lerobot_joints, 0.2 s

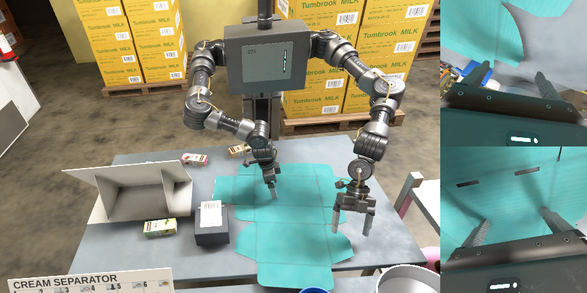R joints 81 9 -106 88 -61 -7 81, 494 -11 796, 1 21 -98, -100 5 0, 110. L joints 81 24 -101 61 -40 -11 128, 759 204 849, 54 -19 -82, 1 98 -22, 97. Torso joints 731. Base. Camera 1298 -145 1685, -77 -7 -63, -1 100 -9
{"right_j1.pos": 80.7, "right_j2.pos": 8.6, "right_j3.pos": -105.6, "right_j4.pos": 88.3, "right_j5.pos": -60.8, "right_j6.pos": -6.8, "right_j7.pos": 80.7, "right_grip.pos": 100, "left_j1.pos": 80.6, "left_j2.pos": 23.5, "left_j3.pos": -101.0, "left_j4.pos": 61.1, "left_j5.pos": -39.7, "left_j6.pos": -11.1, "left_j7.pos": 127.9, "left_grip.pos": 88, "t1.pos": 730.6, "forward.pos": 0.0, "left.pos": 0.0, "turn_left.pos": 0.0}

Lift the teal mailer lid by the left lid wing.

{"right_j1.pos": 79.5, "right_j2.pos": 8.3, "right_j3.pos": -106.4, "right_j4.pos": 87.2, "right_j5.pos": -59.8, "right_j6.pos": -7.5, "right_j7.pos": 79.5, "right_grip.pos": 100, "left_j1.pos": 81.6, "left_j2.pos": 18.9, "left_j3.pos": -103.2, "left_j4.pos": 57.4, "left_j5.pos": -44.2, "left_j6.pos": -14.6, "left_j7.pos": 127.4, "left_grip.pos": 92, "t1.pos": 729.6, "forward.pos": 0.0, "left.pos": 0.0, "turn_left.pos": 0.0}
